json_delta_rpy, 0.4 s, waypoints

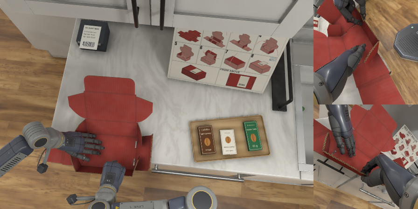R 422 -28 962, 12 0 -99, 99 -2 12, 1, tips 14 34 124, 24 50 125, 7 50 125, -10 43 56, -22 42 51. L 489 145 930, -1 27 -96, -8 96 27, 31, tips 55 -104 74, 27 -144 97, 5 -157 98, -18 -145 97, -40 -121 88. Base. Camera 381 -195 1990, 30 3 -95, 11 -99 1

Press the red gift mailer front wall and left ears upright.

{"right": {"position": {"x": 0.7, "y": 0.6, "z": -0.8}, "rotation": {"roll": 0.1, "pitch": 0.1, "yaw": 0.0}, "grip": 0.23, "thumb": {"thumb_x": 0.4, "thumb_y": -8.6, "thumb_z": 0.0}, "index": {"index_x": 0.5, "index_y": 13.5, "index_z": 0.4}, "middle": {"middle_x": 0.1, "middle_y": 14.4, "middle_z": 0.1}, "ring": {"ring_x": 0.0, "ring_y": -1.5, "ring_z": 3.5}, "little": {"little_x": 0.0, "little_y": -1.5, "little_z": 3.0}}, "left": {"position": {"x": -1.1, "y": 0.5, "z": -4.8}, "rotation": {"roll": 2.6, "pitch": 0.8, "yaw": -0.2}, "grip": 0.29, "thumb": {"thumb_x": 0.2, "thumb_y": 0.1, "thumb_z": 0.0}, "index": {"index_x": -0.1, "index_y": -0.7, "index_z": -0.6}, "middle": {"middle_x": -1.0, "middle_y": 8.5, "middle_z": 9.8}, "ring": {"ring_x": -0.3, "ring_y": -0.2, "ring_z": 0.7}, "little": {"little_x": -0.6, "little_y": -2.3, "little_z": -3.3}}}
